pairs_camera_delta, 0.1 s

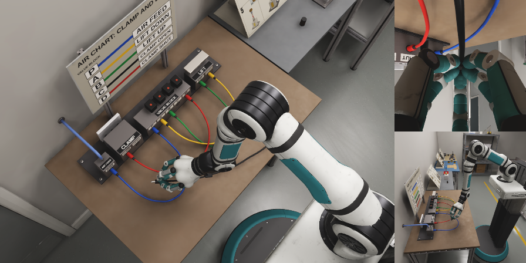R -114 161 1350, -76 33 56, -45 36 -82, 7, tips 0 -14 146, 15 -2 145, 6 8 144, -6 9 144, -8 -4 143. Base. Camera 2264, 0 -38 -93

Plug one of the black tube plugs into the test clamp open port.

position x=-10 y=-18 z=+9 rotation rx=+0.0 ry=+3.9 rz=+8.1 grip=-7 thumb thumb_x=+0 thumb_y=+6 thumb_z=-3 index index_x=-11 index_y=+0 index_z=-6 middle middle_x=-4 middle_y=-5 middle_z=-4 ring ring_x=+4 ring_y=-5 ring_z=-4 little little_x=+5 little_y=+2 little_z=-3 | base forward=+0 left=+0 turn_left=+0.0
